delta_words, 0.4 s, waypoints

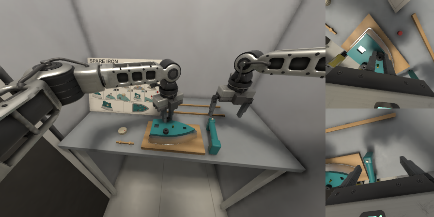R 265 301 351, 0 100 0, 100 0 -6, 110. L 20 327 350, 0 100 -1, 87 1 50, 20. Base. Camera 414, 0 61 79, 100 0 0

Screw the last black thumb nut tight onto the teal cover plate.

R right 0 tipaway 0 L down 3 close 4 B500500500
